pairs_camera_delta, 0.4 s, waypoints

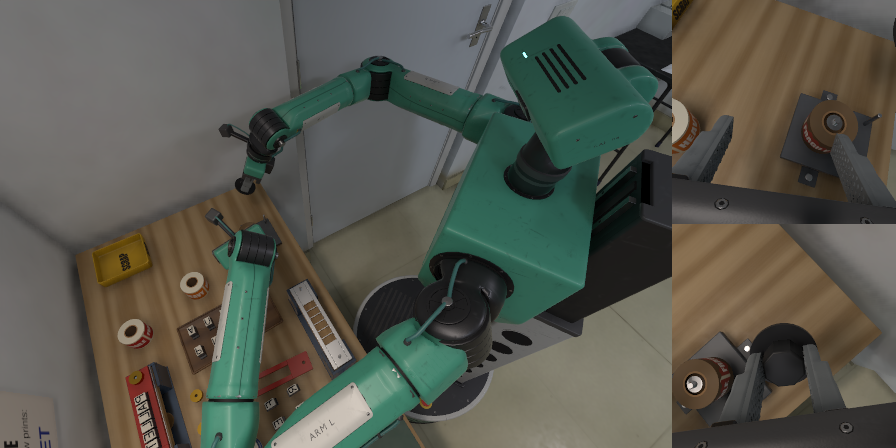R -249 -117 898, -46 49 74, 2 -83 56, 32. L -256 46 801, -46 -3 89, 75 -55 38, 82. Base. Camera 823, 1 -55 -83

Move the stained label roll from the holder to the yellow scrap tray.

R: position x=-2 y=-35 z=+18 rotation rx=-1.3 ry=-3.7 rz=+9.5 grip=-11 | L: position x=+35 y=-32 z=+41 rotation rx=+0.3 ry=+4.0 rz=+5.8 | base forward=+0 left=+0 turn_left=+0.0
